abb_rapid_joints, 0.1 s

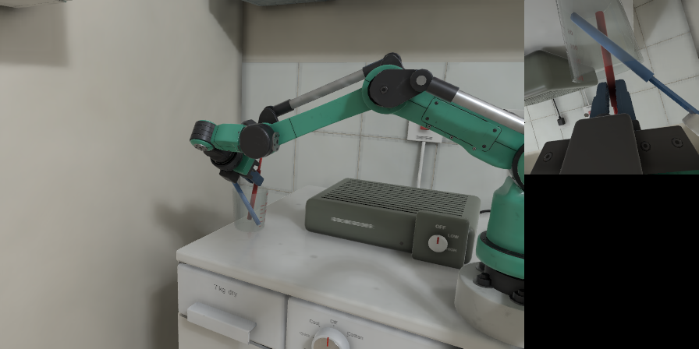R joints -6 67 114 -56 97 -77, 457 -99 102, -4 -83 -56, 98 -13 12, 9. Camera 54 575 287, 48 -85 -22, -87 -50 3
MoveAbsJ [-6.1,66.7,114.1,-55.9,97.2,-76.6], vmax, fine, tool0;
g_MoveTo 9.0;

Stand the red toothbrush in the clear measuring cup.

MoveAbsJ [-6.1,67.0,114.4,-55.9,97.2,-76.6], vmax, fine, tool0;
g_MoveTo 28.0;
